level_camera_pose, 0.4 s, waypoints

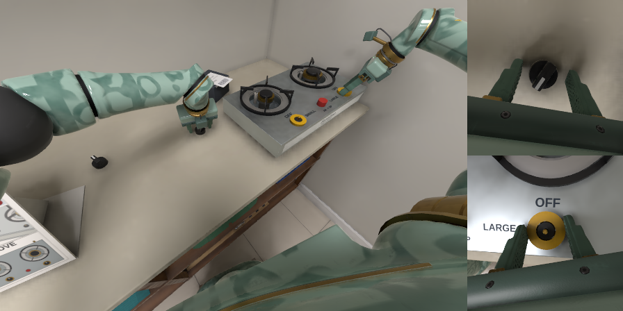R 418 314 546, -33 91 25, 62 1 78, 48. L -121 385 416, -14 93 34, 93 1 37, 58. Base. Camera 406, 0 80 60, 100 0 0
R604579387467591525562501578048 L470596354486593534593501537058 B500500500

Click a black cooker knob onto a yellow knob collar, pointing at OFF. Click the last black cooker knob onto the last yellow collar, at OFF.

R604579387467591525562501578036 L470597354487593534593500537024
